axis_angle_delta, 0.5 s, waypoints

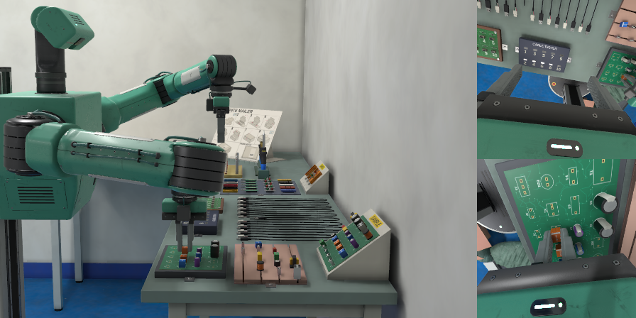R 392 -49 46, 0 -1 -100, 100 -2 0, 14. L 482 281 291, 0 0 -100, 0 -100 0, 110. Camera 487 -1586 503, 3 99 -15, 100 -2 1

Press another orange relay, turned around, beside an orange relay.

right position: 0.0 -0.2 -0.5; rotation: 0.18 -0.13 -0.98 0.2; gripper: 0.0
left position: 0.0 0.0 0.0; rotation: 0.51 -0.86 0.07 0.1
